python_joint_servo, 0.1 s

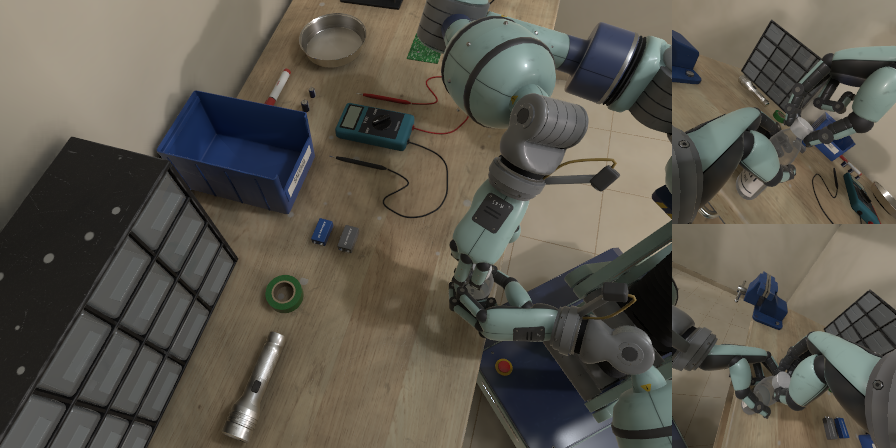R joints 102 52 -73 130 82 -85 56, 442 -132 137, 0 0 -100, 92 39 0, 16, tips 14 31 123, 24 63 125, 6 61 124, -11 43 55. L joints 65 25 -77 128 13 -54 138, 440 -149 78, -1 -95 -30, -100 1 0, 18, tips 16 -30 124, 24 -61 124, 7 -63 124, -10 -43 56. Torso joints 274. Camera 671 58 771, -11 -48 -87, -90 42 -12
right.servo_j([1.780, 0.909, -1.267, 2.269, 1.424, -1.477, 0.982])
right.gripper.move(0.016)
right.move_thumb(0.014, 0.031, 0.123)
right.move_index(0.024, 0.063, 0.125)
right.move_middle(0.006, 0.061, 0.124)
right.move_ring(-0.011, 0.043, 0.055)
left.servo_j([1.139, 0.442, -1.344, 2.233, 0.227, -0.936, 2.412])
left.gripper.move(0.018)
left.move_thumb(0.016, -0.030, 0.124)
left.move_index(0.024, -0.061, 0.124)
left.move_middle(0.007, -0.063, 0.124)
left.move_ring(-0.010, -0.043, 0.056)
torso.move(0.274)

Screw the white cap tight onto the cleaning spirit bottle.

right.servo_j([1.815, 0.880, -1.310, 2.285, 1.380, -1.540, 1.148])
right.gripper.move(0.001)
right.move_thumb(0.019, 0.058, 0.113)
right.move_index(0.021, 0.048, 0.120)
right.move_middle(0.005, 0.050, 0.119)
left.servo_j([1.127, 0.442, -1.347, 2.230, 0.218, -0.931, 2.415])
left.gripper.move(0.003)
left.move_thumb(0.015, -0.048, 0.119)
left.move_index(0.023, -0.055, 0.123)
left.move_middle(0.006, -0.050, 0.117)
left.move_ring(-0.010, -0.042, 0.056)
torso.move(0.276)
